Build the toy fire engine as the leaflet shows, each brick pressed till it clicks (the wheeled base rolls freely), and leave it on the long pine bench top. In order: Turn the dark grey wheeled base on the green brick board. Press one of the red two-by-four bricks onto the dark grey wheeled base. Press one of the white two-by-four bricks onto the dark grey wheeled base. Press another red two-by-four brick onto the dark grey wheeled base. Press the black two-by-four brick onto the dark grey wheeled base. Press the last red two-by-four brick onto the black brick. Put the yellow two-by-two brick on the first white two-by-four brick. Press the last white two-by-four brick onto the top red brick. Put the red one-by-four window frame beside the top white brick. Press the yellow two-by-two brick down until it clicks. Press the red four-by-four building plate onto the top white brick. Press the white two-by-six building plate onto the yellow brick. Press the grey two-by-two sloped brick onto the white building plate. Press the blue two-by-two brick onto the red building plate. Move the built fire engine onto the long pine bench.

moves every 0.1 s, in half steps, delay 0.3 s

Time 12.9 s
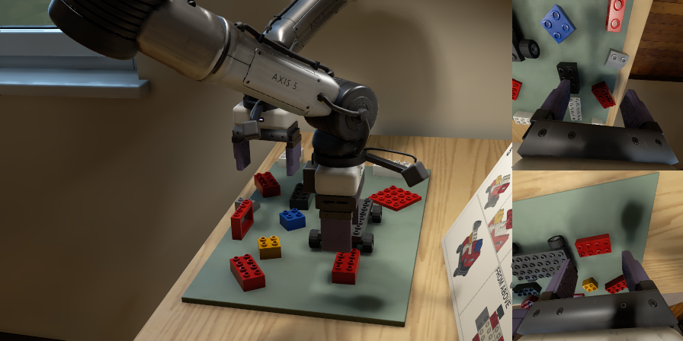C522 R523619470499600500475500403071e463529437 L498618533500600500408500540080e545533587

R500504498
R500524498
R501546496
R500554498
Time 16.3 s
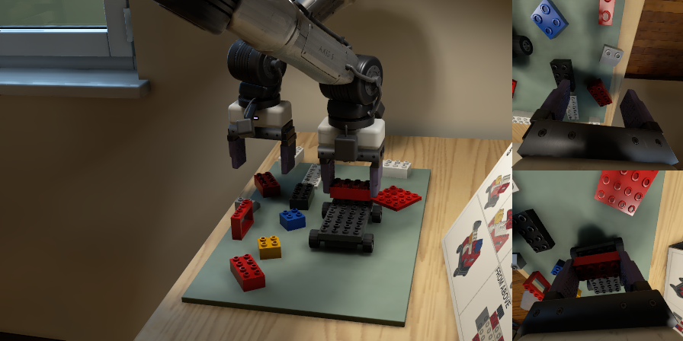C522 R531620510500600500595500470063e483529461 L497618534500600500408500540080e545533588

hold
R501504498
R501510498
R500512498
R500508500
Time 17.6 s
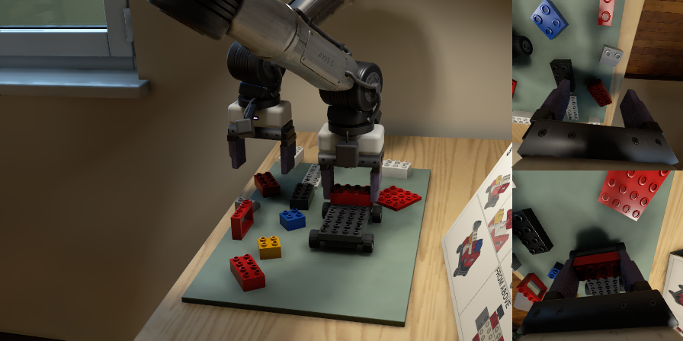C522 R531622510500600500596500472063e483531463 L497618534500600500408500540080e545533588

R498524492
hold
R499522494
hold
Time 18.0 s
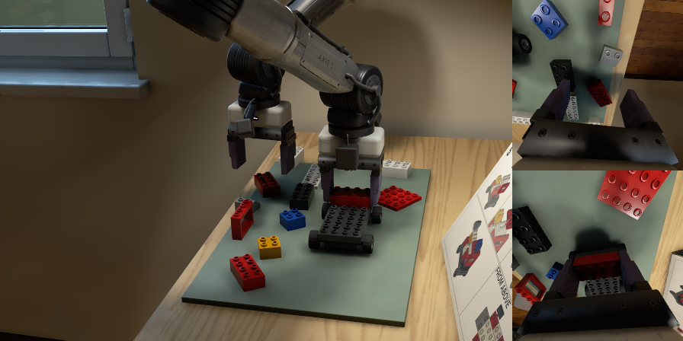C522 R531623510500600500596500472063e483531463 L496618534500600500408500540080e545533588

R499522496498500499500
hold
hold
hold
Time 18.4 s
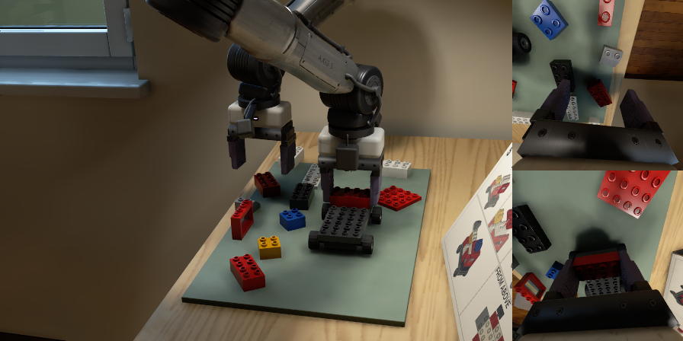C522 R531623509499600500596501472063e482531463 L496618534500600500408500540080e544533588

R500510502500500498500
R501502506501500498514
R502500508
hold
hold
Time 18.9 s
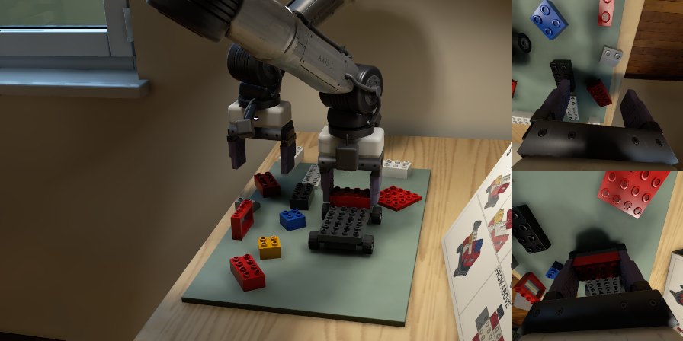C522 R531623509500600500596500472063e483531463 L497618534500600500408500540080e545533588

hold
hold
hold
hold
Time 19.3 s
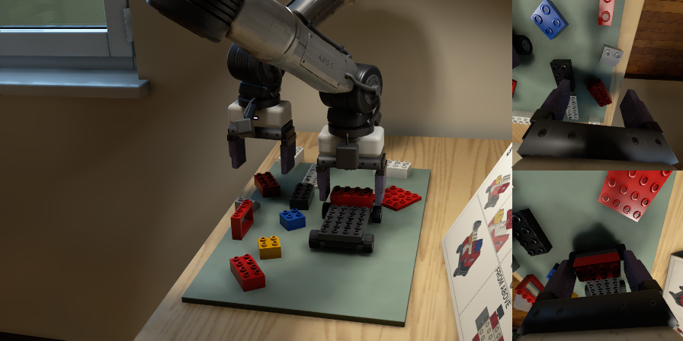C522 R531623510500600500596500472077e483531463 L497618534500600500408500540080e545533588

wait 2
R500496498
R497474497500502500500
R491452488500510500503e502464468
R463456460500528500500e482462438
R430476429500544502500e453474413
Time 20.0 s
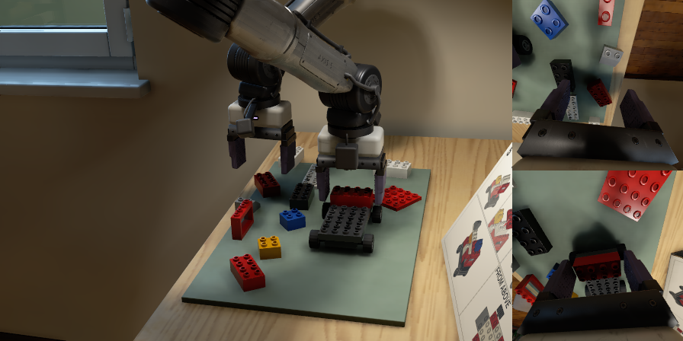C522 R531623510501600500596500472077e482531463 L497618534500600500408500540080e545533588

R407492412500554502500e432486402
R404498409500558500500
R406500408500560500500
R406502408500562502500
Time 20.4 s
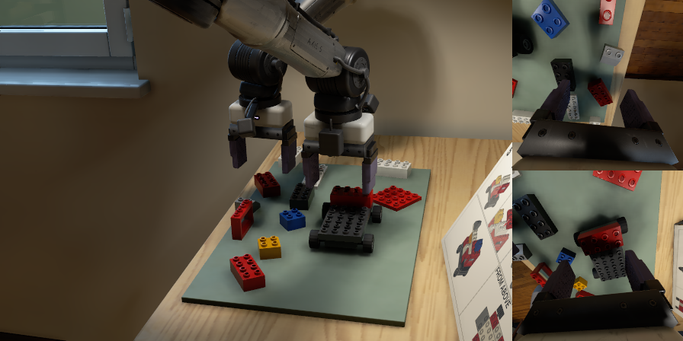C522 R526615505501600500591499459080e478525451 L497618534500600500408500540080e545533588

R406506408500558502500e401494426
R410512416500552502500e402494438
R432524435500542500500e424504462
R459532459500532500500
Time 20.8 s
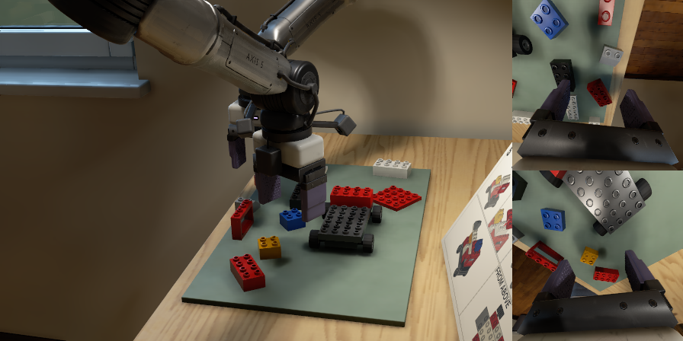C522 R504615484501600500562500422080e459524432 L497618534500600500408500540080e545533588

R481524482500516500500 L500500502
hold
hold
hold
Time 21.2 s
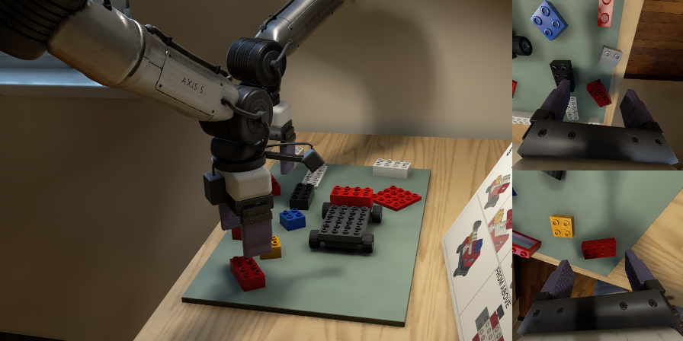C522 R489619470500600500534500406080e443524423 L496618534500600500408500540080e545533588

hold
L500500498
L499498490498502500500
L498494478494504501500e496510501
L498490468492506500500e493518504
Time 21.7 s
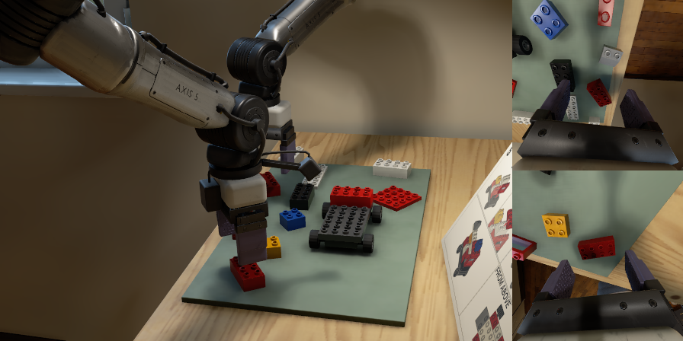C522 R488620469500600500532500405080e442525423 L496618534500600500408500540080e545533588

L498486459489508499500e489524505
L501482448487508499500e484528504
L506478441485508500500e481532507
L511474437485508498500e479536507
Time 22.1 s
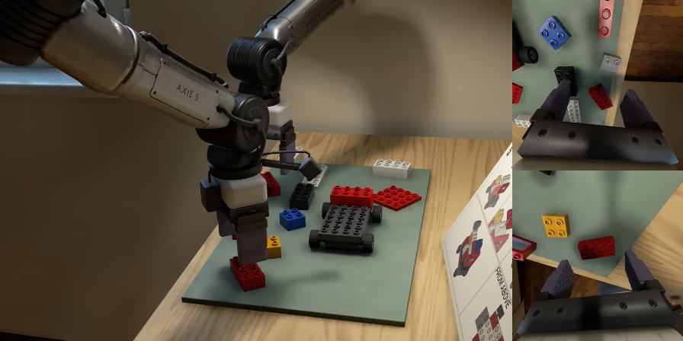C522 R489620469500600500533500405080e442525423 L496616530499600496410501543080e544535588

L517472436484508496500e475540508
L525470438484508496500e474544511
L535468442484508494500e471546516
L547468451486504493500e468548519
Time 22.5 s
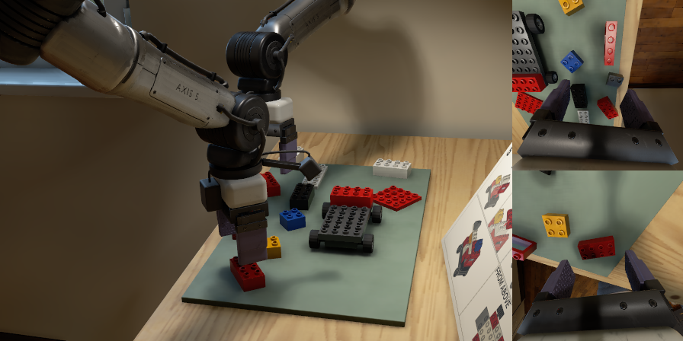C522 R489620469500600500532500405080e442525423 L497612518500599487412506548080e540541589

L558470460488502493500e464548520
L569474472492500492500e462548522
L578482488494498491500e458546523
L584490505498496492500e457546527
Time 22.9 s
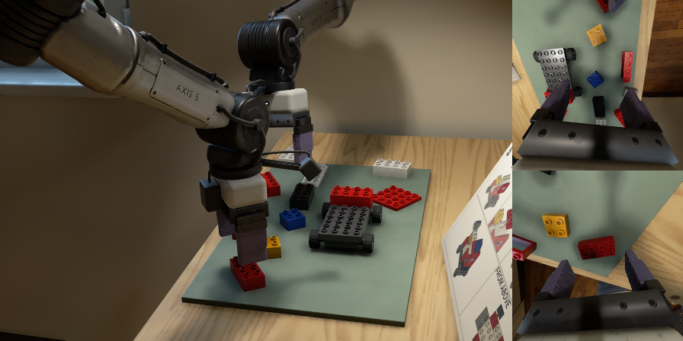C522 R488620469500600500533500405080e442525423 L504605506502597476415514551080e534550592

L588498523502494493500e456544528
L590508539505494495500e454544528
L588516554508494498500e454540530
L582526570512492499500e454536530
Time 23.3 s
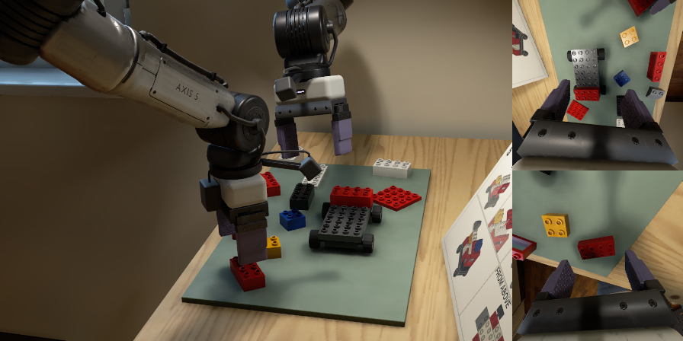C522 R488620469500600500532500405080e442525423 L520601503507596472416521550080e526560597

L574530580513492501500e456532530
L564536589515492502500e456530532
L555538595516492504500e458526529
L545540596516494506500e459522527
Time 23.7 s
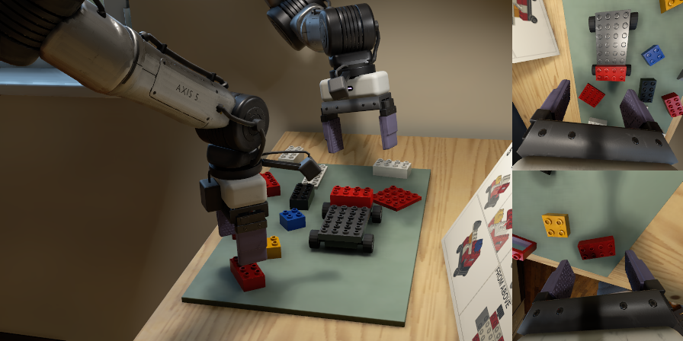C522 R488620469500600500533500405080e442525423 L538604513510597478414519547080e517568603

L534538592514494507500e463518526
L524536587512494507500e467516523
L518530578512496507500e472514520
L512526565510498506500e477510516
